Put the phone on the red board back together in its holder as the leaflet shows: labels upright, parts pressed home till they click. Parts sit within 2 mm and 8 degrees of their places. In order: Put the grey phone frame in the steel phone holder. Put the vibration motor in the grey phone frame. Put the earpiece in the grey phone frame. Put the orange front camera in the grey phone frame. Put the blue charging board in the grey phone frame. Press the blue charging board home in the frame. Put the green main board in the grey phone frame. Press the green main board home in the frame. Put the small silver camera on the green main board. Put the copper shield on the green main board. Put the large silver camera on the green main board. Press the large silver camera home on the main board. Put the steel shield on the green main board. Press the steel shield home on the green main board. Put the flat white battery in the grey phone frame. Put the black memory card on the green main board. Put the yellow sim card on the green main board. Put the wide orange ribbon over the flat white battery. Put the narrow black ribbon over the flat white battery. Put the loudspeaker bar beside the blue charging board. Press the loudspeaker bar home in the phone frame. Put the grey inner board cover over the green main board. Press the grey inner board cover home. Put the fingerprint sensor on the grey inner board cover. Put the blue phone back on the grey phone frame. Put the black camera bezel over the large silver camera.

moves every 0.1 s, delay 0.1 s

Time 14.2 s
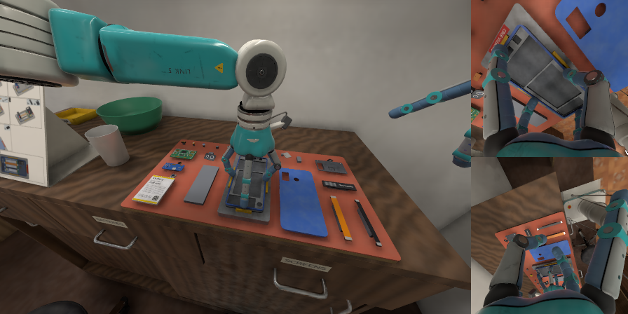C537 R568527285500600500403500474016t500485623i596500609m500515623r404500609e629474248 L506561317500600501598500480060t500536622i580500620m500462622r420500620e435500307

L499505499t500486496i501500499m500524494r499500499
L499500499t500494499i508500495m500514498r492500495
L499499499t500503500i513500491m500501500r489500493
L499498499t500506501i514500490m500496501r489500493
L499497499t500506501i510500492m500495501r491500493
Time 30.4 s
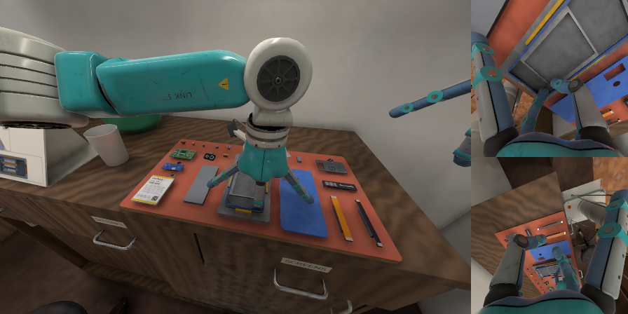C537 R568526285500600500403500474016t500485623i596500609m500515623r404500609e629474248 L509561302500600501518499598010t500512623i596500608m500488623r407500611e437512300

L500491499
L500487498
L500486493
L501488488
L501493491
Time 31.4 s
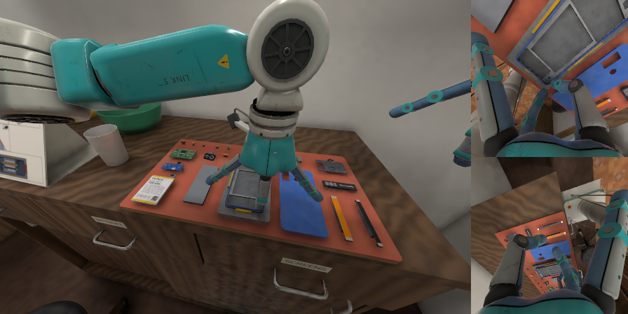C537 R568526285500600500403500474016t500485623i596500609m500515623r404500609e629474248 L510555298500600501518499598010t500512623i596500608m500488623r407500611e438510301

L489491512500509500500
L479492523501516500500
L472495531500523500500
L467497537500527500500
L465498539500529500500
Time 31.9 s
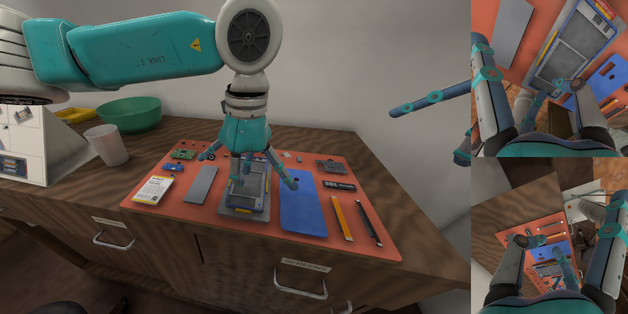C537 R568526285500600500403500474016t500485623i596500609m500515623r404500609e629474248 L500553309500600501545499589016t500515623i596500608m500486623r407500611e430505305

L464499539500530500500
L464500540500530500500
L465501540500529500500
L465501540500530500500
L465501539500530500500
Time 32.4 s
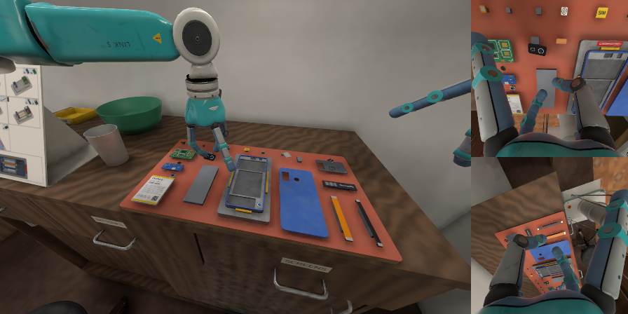C537 R568526285500600500403500474016t500485623i596500609m500515623r404500609e629474248 L481553331500600500585500553016t500515623i596500608m500485623r407500611e414496307

L464501540500530500500
L464502540501530500500
L466503538501529500500
L468504535501527500500
L474504529500523500500
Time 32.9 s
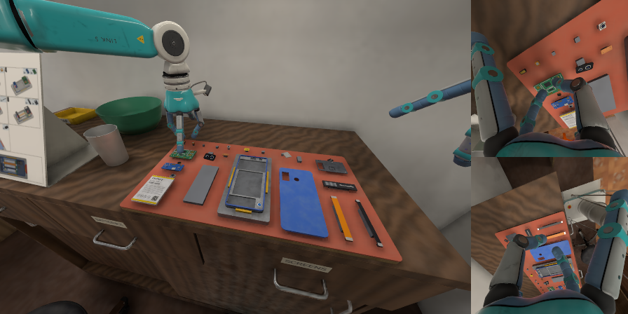C537 R568526285500600500403500474016t500485623i596500609m500515623r404500609e629474248 L462555353500600500600500502016t500515623i596500608m500485623r407500611e407491307

L482505520500516500500
L490506510500509500500
L495504503501504500500
L499501500
hold
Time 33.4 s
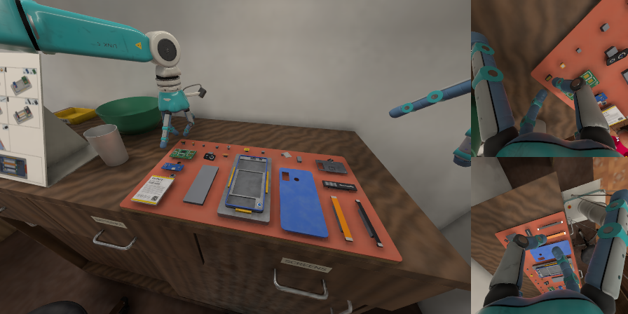C537 R568526285500600500403500474016t500485623i596500609m500515623r404500609e629474248 L455558361500600501598500481016t500515623i596500608m500485623r407500611e408491307

hold
hold
L499507500
L499514500
L499514499
L500509500
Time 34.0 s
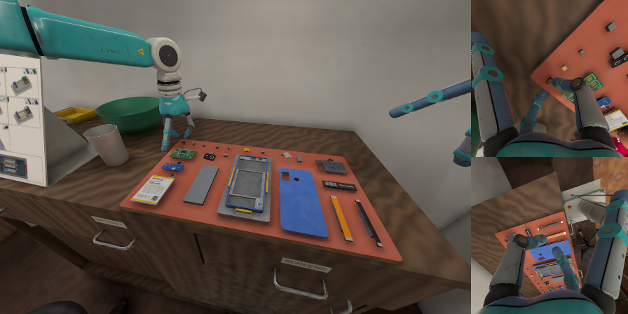C537 R568526285500600500403500474016t500485623i596500609m500515623r404500609e629474248 L455561361500600501598500481016t500515623i596500608m500485623r407500611e408492307

L500504499
hold
hold
hold
Lt500495500m500505500r497500497
hold
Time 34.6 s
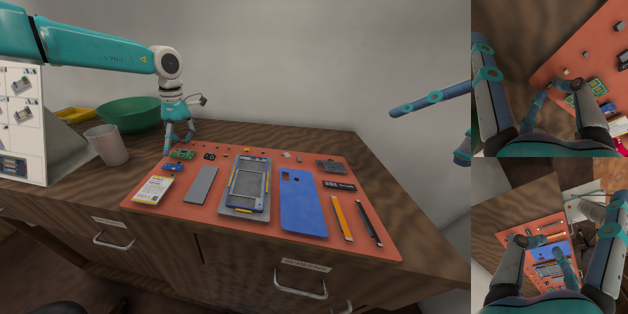C537 R568526285500600500403500474016t500485623i596500609m500515623r404500609e629474248 L455564361500600501598500481016t500515623i596500608m500485623r407500611e409494307

Lt500495500m500506500
Lt500495500m500506500
Lt500497498m500505497r497500497
Lt500495496i498500502m500509494r498500499
L500500499i496500503r499500500
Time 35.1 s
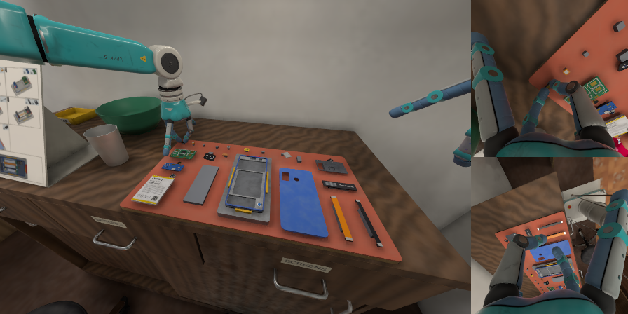C537 R568526285500600500403500474016t500485623i596500609m500515623r404500609e629474248 L455564361500600501598500481005t500509623i596500608m500490624r407500612e409494307

Lt500494498i495500504m500509496r501500501
Lt500492497i496500504m500511495r503500502
Li495500504m500512494r504500503
Lt500491495i495500504m500513492r503500503
L500499499t500490494m500515491r506500504
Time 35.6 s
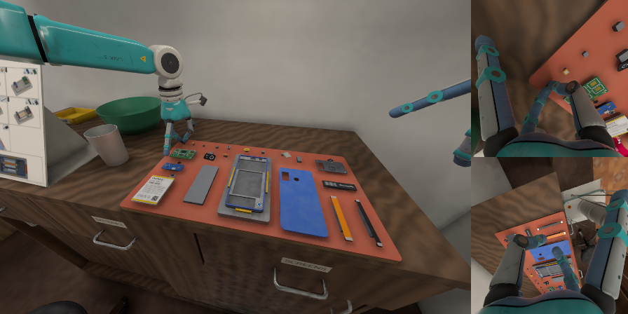C537 R568526285500600500403500474016t500485623i596500609m500515623r404500609e629474248 L455564361500600501598500481001t500507623i591500613m500493623r410500614e409494307

L500497499
L501494499t500489494i499500501m500516490r503500502
L502490498
L508487495
L516486492
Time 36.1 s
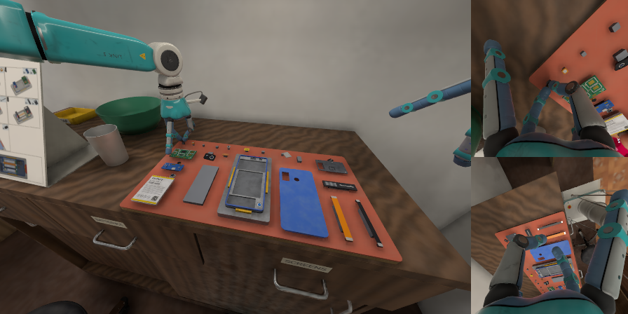C537 R568526285500600500403500474016t500485623i596500609m500515623r404500609e629474248 L455562361500600501598500481001t500507623i586500617m500493623r418500619e409493307

L526487487i499500501r498500498
L536489482
L543491478
L546493477
L547495476e529506502
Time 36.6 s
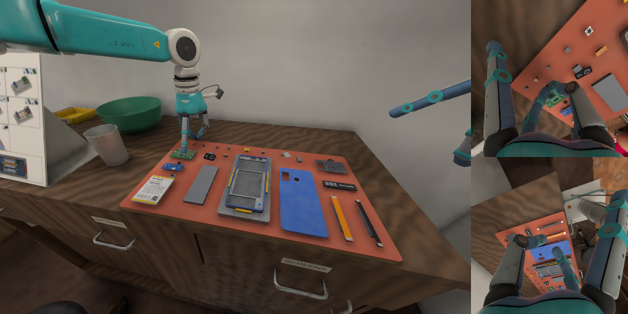C537 R568526285500600500403500474016t500485623i596500609m500515623r404500609e629474248 L471557353500600501598500481001t500507623i584500618m500493623r419500620e415491309

L546497476
L546498477
L547499477
L543501478
L537502481
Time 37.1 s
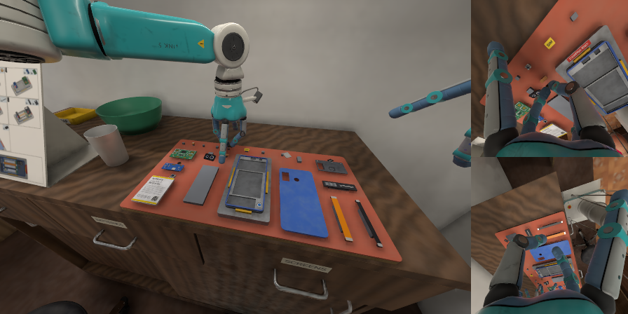C537 R568527285500600500403500474016t500485623i596500609m500515623r404500609e629474248 L496556341500600501598500481001t500507623i584500618m500493623r419500620e432493309

L527504485
L517506490500501499500
L508505495
L502502498
L500500499
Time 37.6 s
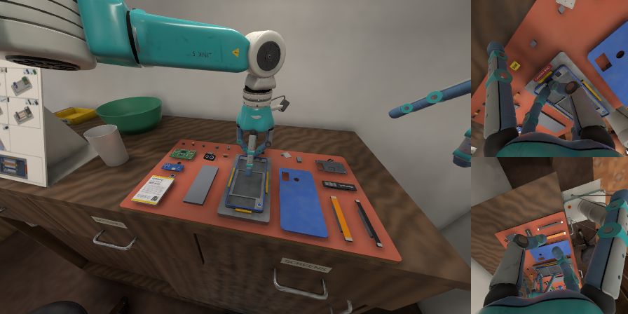C537 R568527285500600500403500474016t500485623i596500609m500515623r404500609e629474248 L509559335500600501598500480001t500507623i584500618m500493623r419500620e443495307

hold
hold
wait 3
L499499500500501500500
L500501500499502500500
L500502500
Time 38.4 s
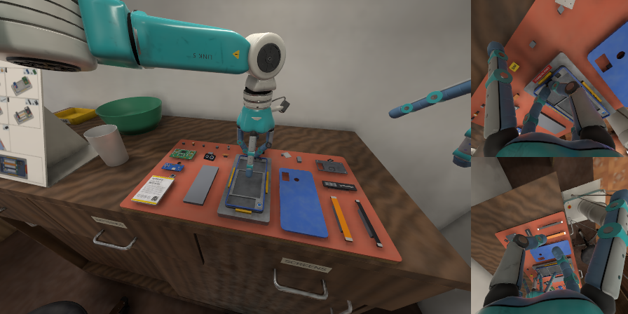C537 R568527285500600500403500474016t500485623i596500609m500515623r404500609e629474248 L509559335501600501598500480001t500507623i584500618m500493623r419500620e443495307

L500503499
L499503499
L499502499
L500500499
hold
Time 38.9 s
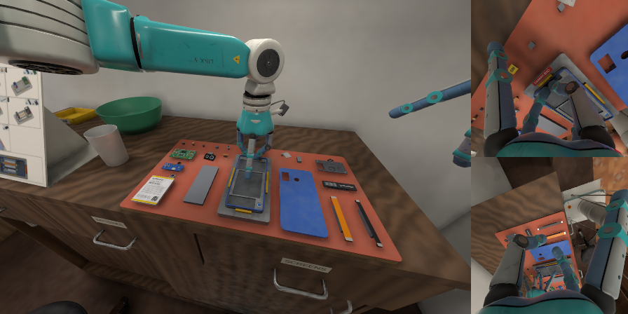C537 R568527285500600500403500474016t500485623i596500609m500515623r404500609e629474248 L509561335501600500598499478001t500507623i584500618m500493623r419500620e443496307

hold
L500499499t500491494i502500499m500514491r498500499
Lt500496497i506500495m500507496r491500494
L500498499t500501499i510500492m500499499r486500490
Lt500503500m500496500r490500492
L500496499t500504501i508500493m500496501
L500494499t500503501r495500496
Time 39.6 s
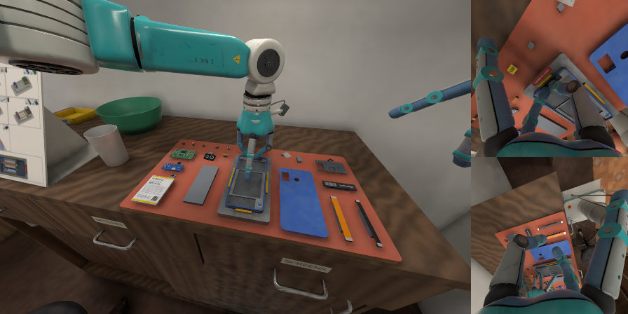C537 R568527285500600500403500474016t500485623i596500609m500515623r404500609e629474248 L509561335501600500598499478003t500508622i592500612m500492622r409500613e444496307

L499491500i503500498r495500496
L499488500
L500487499
L500488499r499500499
L500492499
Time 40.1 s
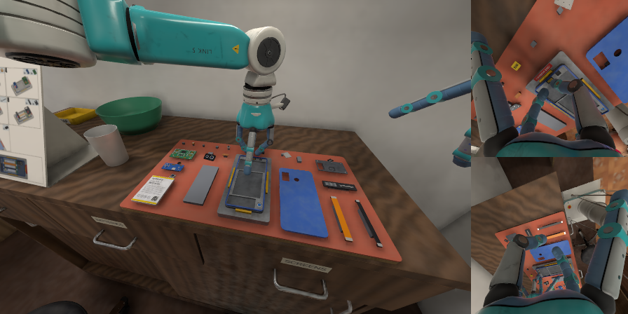C537 R568527285500600500403500474016t500485623i596500609m500515623r404500609e629474248 L509558335501600500598499478008t500511623i597500608m500489623r405500609e443494308

hold
hold
L495495502m500499500
L488491505
L477491511
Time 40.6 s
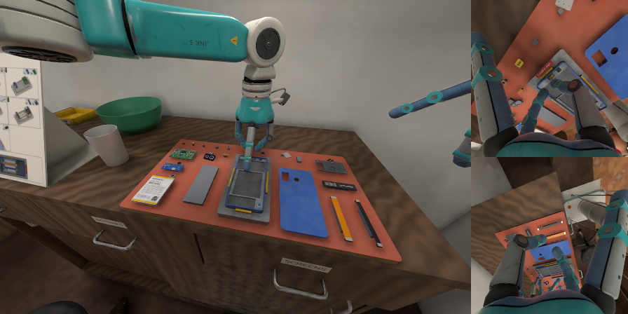C537 R568527285500600500403500474016t500485623i596500609m500515623r404500609e629474248 L508554336501600500598499478009t500511623i596500608m500489623r405500610e442493308

L468495516
L461498520501499500500
L458500522
L457501522
L457502521500499500500
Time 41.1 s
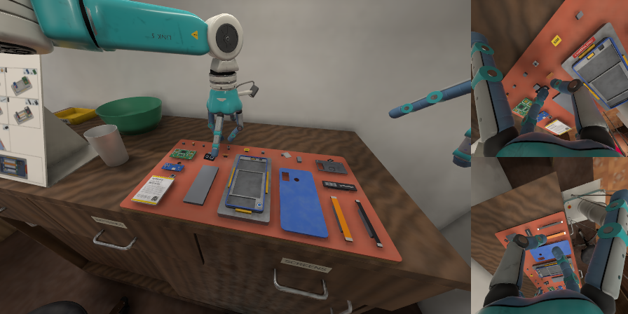C537 R568527285500600500403500474016t500485623i596500609m500515623r404500609e629474248 L489553346501600501598500479009t500511623i596500608m500488623r405500610e428491310

L456502522e475502498
L458503522
L463505519500500501500
L470506515
L481507509
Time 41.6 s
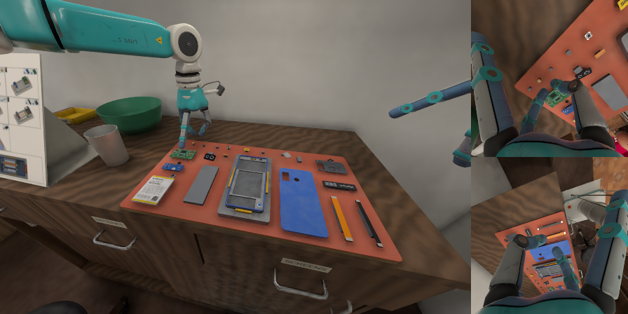C537 R568527285500600500403500474016t500485623i596500609m500515623r404500609e629474248 L468556357500600501598500480009t500511623i596500608m500488623r405500610e415491309

L490506504
L495503501
L498500500
L500499499500499500500
hold
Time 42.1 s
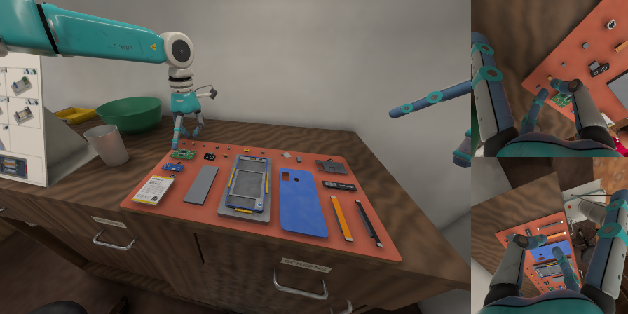C537 R568527285500600500403500474016t500485623i596500609m500515623r404500609e629474248 L463558359500600501598500480009t500511623i596500608m500488623r405500610e413492308

hold
hold
L500506499
L500514499
L500515499500499500500
L501510499
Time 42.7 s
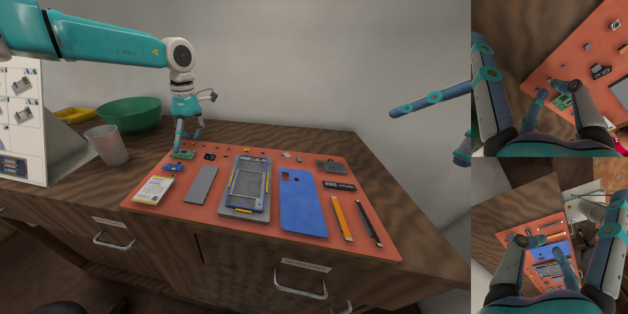C537 R568527285500600500403500474016t500485623i596500609m500515623r404500609e629474248 L463561359500600500598500481009t500511623i596500608m500488623r405500610e414493308

L500504499
hold
hold
Lt500495500m500505500
hold
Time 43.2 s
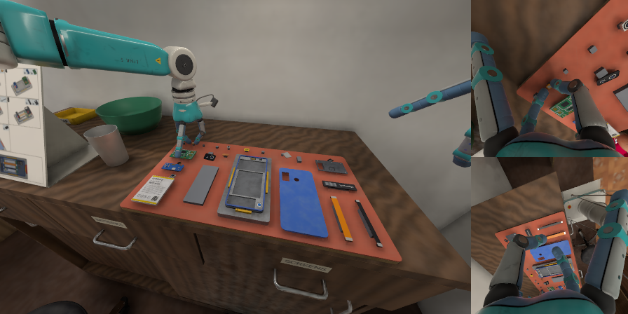C537 R568527285500600500403500474016t500485623i596500609m500515623r404500609e629474248 L463565359500600500598500482009t500511623i596500608m500489623r405500610e415495308

Lt500495500m500506500
Lt500499499m500503498
Lt500494496i499500501m500510494r500500499
Li498500502m500509494r501500500
Lt500494497m500509495r501500501
Lt500494498i497500502m500509496
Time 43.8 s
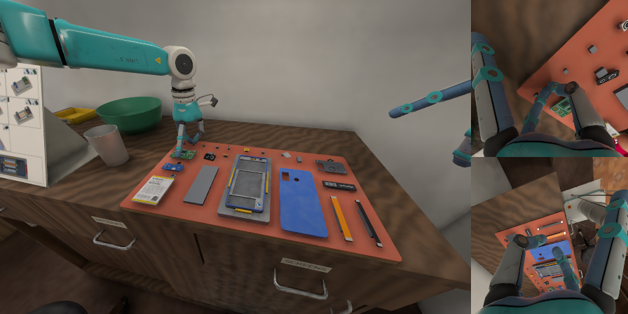C537 R568527285500600500403500474016t500485623i596500609m500515623r404500609e629474248 L463564359500600500598500482000t500505622i596500609m500495622r407500611e415495308

Lt500494497i498500502m500510495r499500499
Lt500499501i502500498m500501500r496500496
Lt500491494i500500499m500515490r498500498
Lt500481486i498500502m500528477r503500502
Lt500476480i496500504m500534468r505500504
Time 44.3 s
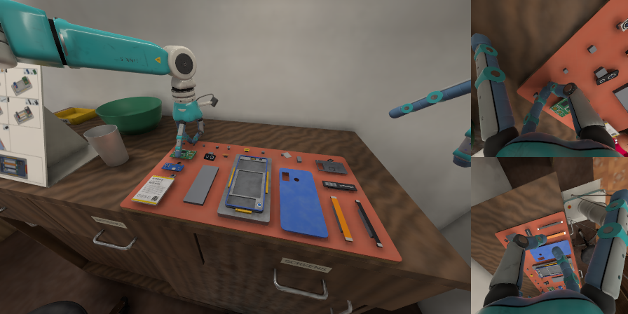C537 R568527285500600500403500474016t500485623i596500609m500515623r404500609e629474248 L464564359500600500598500482000t500504622i594500611m500495622r406500610e415495308

Li496500503r505500504
Li495500503r505500504
Li497500502r506500504
Li499500501r506500504
Lr506500504
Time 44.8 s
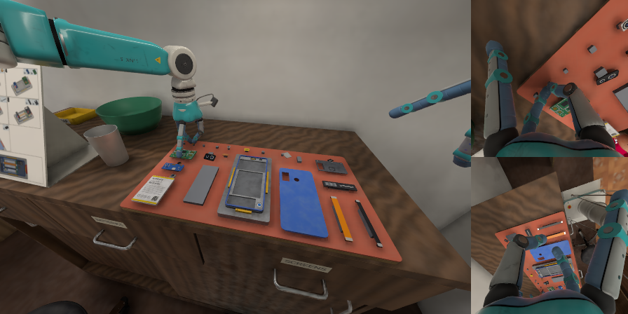C537 R568527285500600500403500474016t500485623i596500609m500515623r404500609e629474248 L463564359500600500598500482000t500504622i584500618m500495622r413500616e415495308

Li501500499r506500503
Lr505500503
Lr504500502
Li498500501r504500502
L500498499i496500502r503500501
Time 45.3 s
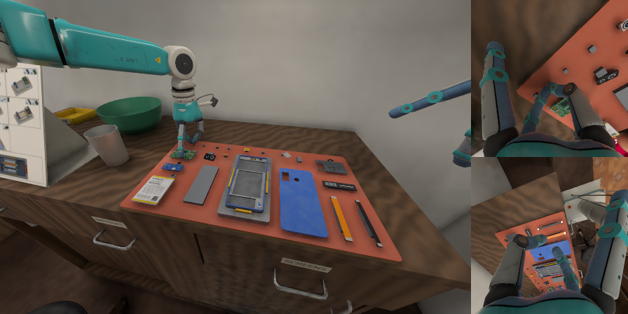C537 R568527285500600500403500474016t500485623i596500609m500515623r404500609e629474248 L463564359500600500598500482000t500504622i584500618m500495622r421500620e415495308

L500496499
L501492498i496500502r502500501
L504488497i496500502
L511486494
L521486489i497500501
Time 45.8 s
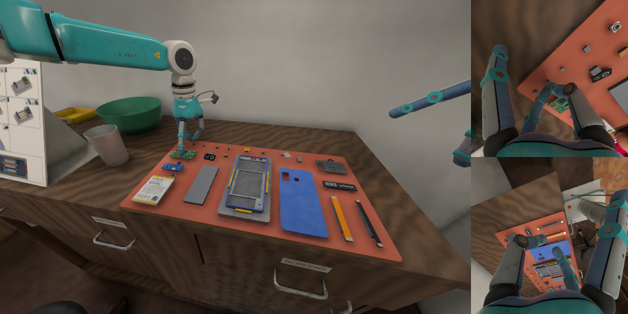C537 R568527285500600500403500474016t500485623i596500609m500515623r404500609e629474248 L465561359500600500598500482000t500504622i579500621m500495622r424500622e414494308

L532488483
L542489478i498500501
L549491475
L551494474
L550497474
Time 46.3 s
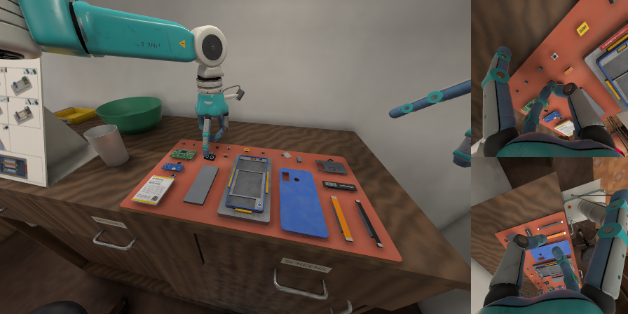C537 R568527285500600500403500474016t500485623i596500609m500515623r404500609e629474248 L486556348500600500598500482000t500504622i576500622m500495622r425500622e423492310

L550498474
L547499475500501500500
L542502477
L532505483
L519507490
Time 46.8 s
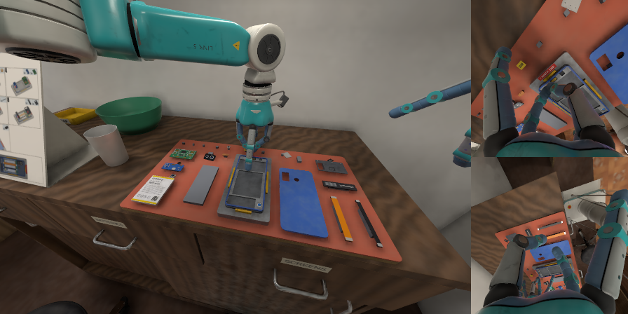C537 R568527285500600500403500474016t500485623i596500609m500515623r404500609e629474248 L509557337500600500598501481000t500504622i575500622m500495622r425500622e443493308

L509506495
L503502497
hold
hold
L499499500
hold
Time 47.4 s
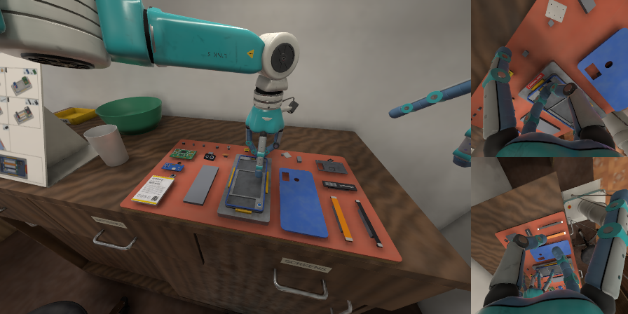C537 R568527285500600500403500474016t500485623i596500609m500515623r404500609e629474248 L514559334500600500598500481000t500504622i575500622m500495622r425500622e449494306

hold
hold
L500500499
L500501499500501499500
L500502499
L499503500
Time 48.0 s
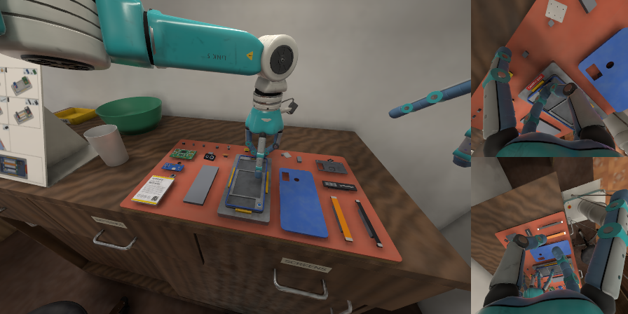C537 R568527285500600500403500474016t500485623i596500609m500515623r404500609e629474248 L514560334500600500598500480000t500504622i575500622m500495622r425500622e448495306

L499503499
L500503499
hold
L500502499
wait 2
L500500499t500479483i502500499m500531472r498500499
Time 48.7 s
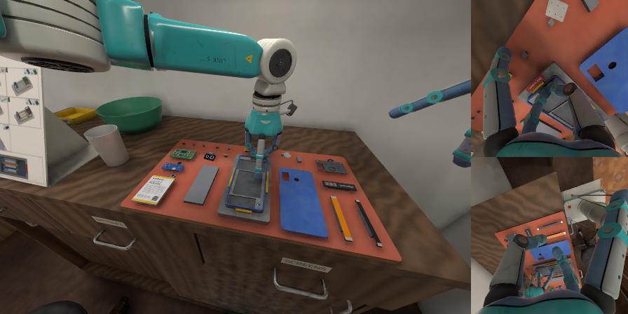C537 R568527285500600500403500474016t500485623i596500609m500515623r404500609e629474248 L514561334501600500598500480000t500504622i575500622m500495622r425500622e449495306

L500499499t500489491i510500495m500519486r490500494
L500498499t500501499i512500493m500502498r488500494
Lt500506501i517500488m500495501r482500488
L500497499i513500490r488500491
L500495499r492500493
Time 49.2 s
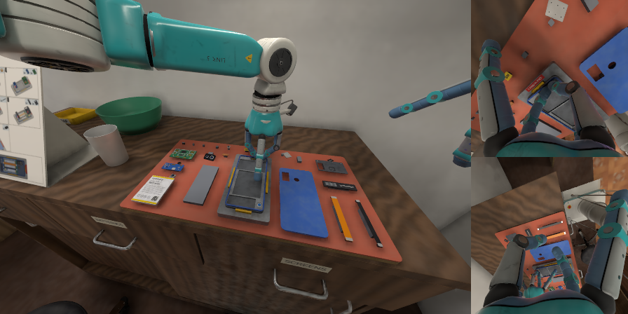C537 R568527285500600500403500474016t500485623i596500609m500515623r404500609e629474248 L514561334500600500598500480001t500508622i590500614m500494622r409500613e448495306

L500491500r494500495
L500487500r496500496e498498501
L500486499i501500499
L499488498r497500498
L500492499
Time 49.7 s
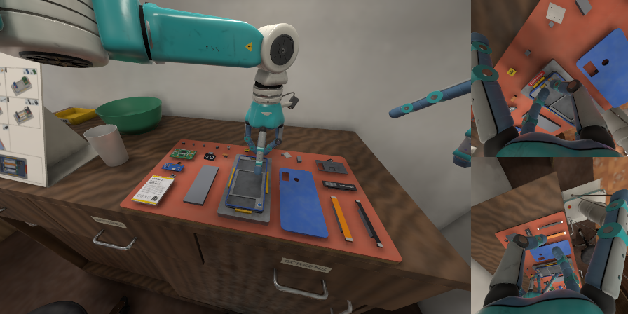C537 R568527285500600500403500474016t500485623i596500609m500515623r404500609e629474248 L514556334501600500598499480006t500510623i596500609m500490623r407500611e448494307

hold
Lr499500499
hold
hold
L492494499500495500500t500509500m500491500
L483491498500488500500
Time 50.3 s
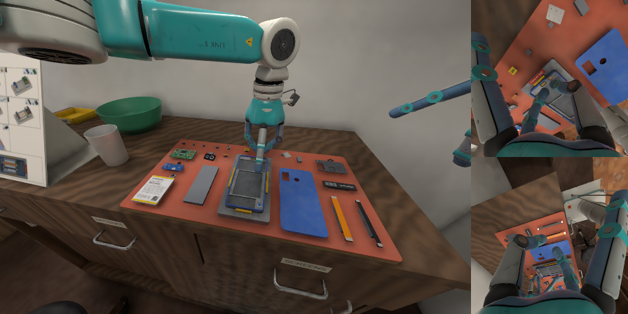C537 R568527285500600500403500474016t500485623i596500609m500515623r404500609e629474248 L514555334501600500598499481007t500510623i596500608m500490623r404500608e447493307

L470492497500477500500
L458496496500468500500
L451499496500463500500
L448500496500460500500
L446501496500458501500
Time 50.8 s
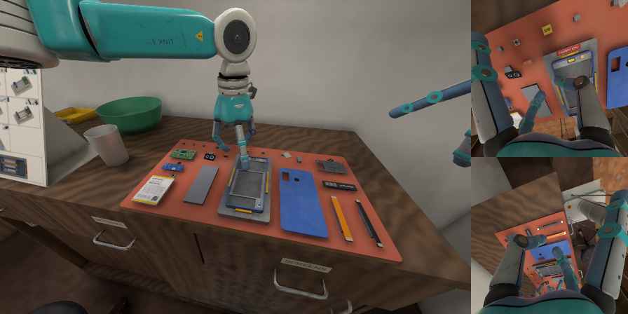C537 R568527285500600500403500474016t500485623i596500609m500515623r404500609e629474248 L494553333501600501594499533024t500519623i596500608m500482623r404500608e428495309

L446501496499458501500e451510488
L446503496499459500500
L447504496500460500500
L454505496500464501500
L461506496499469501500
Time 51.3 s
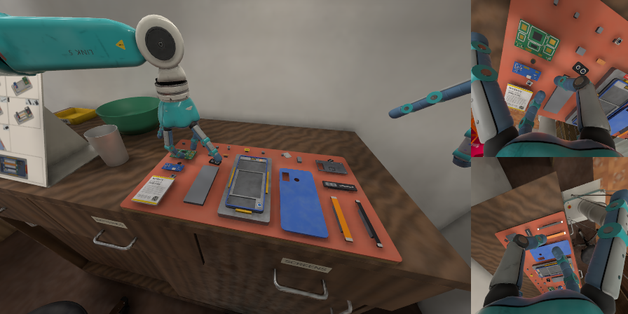C537 R568527285500600500403500474016t500485623i596500609m500515623r404500609e629474248 L465555331500600501546499589024t500519623i596500608m500481623r404500608e401499302

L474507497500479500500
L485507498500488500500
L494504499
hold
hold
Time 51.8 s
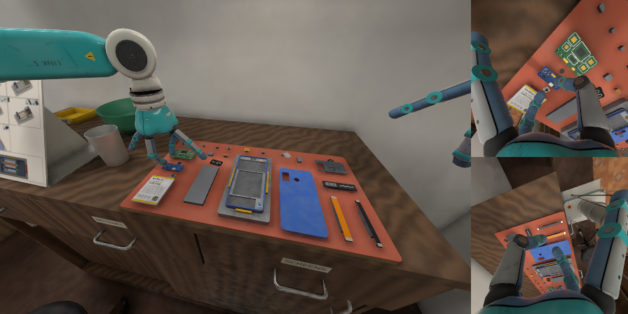C537 R568527285500600500403500474016t500485623i596500609m500515623r404500609e629474248 L455558330500600501520499598024t500519623i596500608m500481623r404500608e391501297

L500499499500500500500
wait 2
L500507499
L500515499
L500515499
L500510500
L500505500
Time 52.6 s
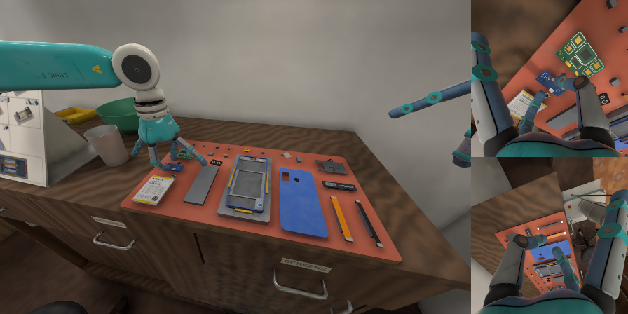C537 R568527285500600500403500474016t500485623i596500609m500515623r404500609e629474248 L455564330500600500519500598024t500519623i596500608m500481623r404500608e392503296

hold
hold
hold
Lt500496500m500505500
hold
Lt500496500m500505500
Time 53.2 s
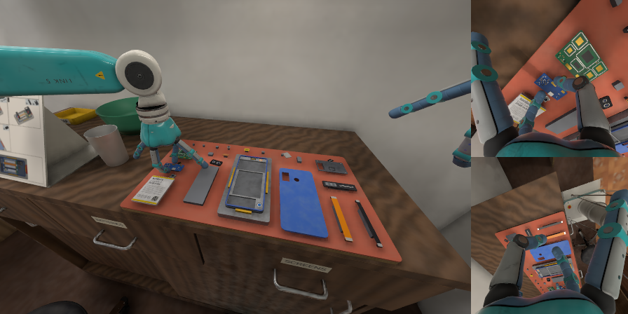C537 R568527285500600500403500474016t500485623i596500609m500515623r404500609e629474248 L455565330500600501520499598020t500517623i596500608m500483623r404500608e392504296

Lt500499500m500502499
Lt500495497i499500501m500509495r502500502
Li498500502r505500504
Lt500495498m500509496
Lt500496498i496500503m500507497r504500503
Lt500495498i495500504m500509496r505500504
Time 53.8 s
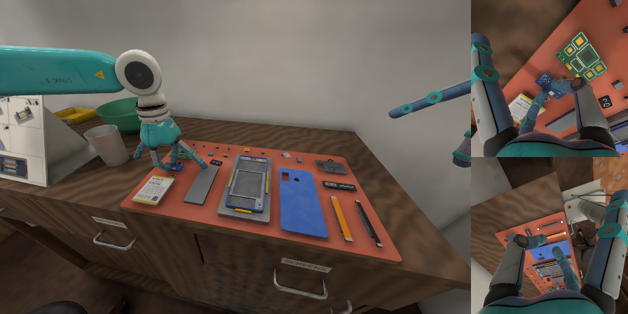C537 R568527285500600500403500474016t500485623i596500609m500515623r404500609e629474248 L455565330500600501520499598012t500513622i594500610m500488622r408500612e392504296

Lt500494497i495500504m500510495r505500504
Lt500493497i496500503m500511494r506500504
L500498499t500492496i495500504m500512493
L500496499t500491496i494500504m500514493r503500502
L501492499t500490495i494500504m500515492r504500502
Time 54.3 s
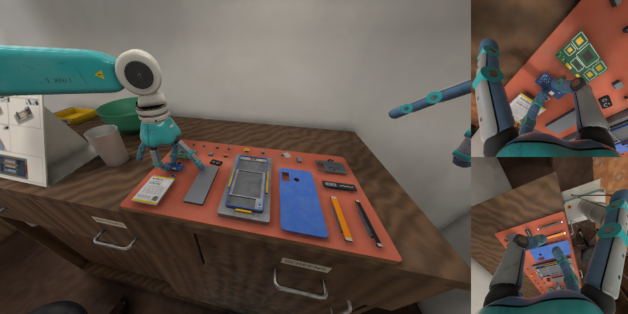C537 R568527285500600500403500474016t500485623i596500609m500515623r404500609e629474248 L455565330500600501520499598011t500513622i588500615m500488622r415500617e392504296

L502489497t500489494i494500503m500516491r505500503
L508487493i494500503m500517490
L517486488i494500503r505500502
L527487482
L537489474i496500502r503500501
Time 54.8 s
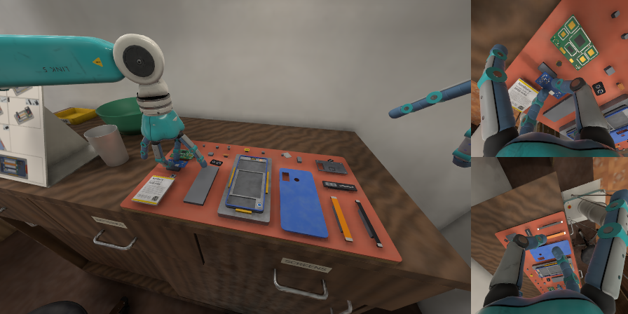C537 R568527285500600500403500474016t500485623i596500609m500515623r404500609e629474248 L461559327500600501519499598011t500513622i579500620m500489622r422500620e394502297

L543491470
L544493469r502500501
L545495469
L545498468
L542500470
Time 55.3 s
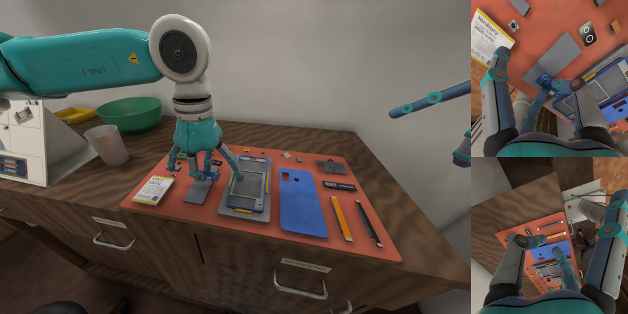C537 R568527285500600500403500474016t500485623i596500609m500515623r404500609e629474248 L484556311500600501519499598011t500513622i576500621m500489622r424500622e410507301

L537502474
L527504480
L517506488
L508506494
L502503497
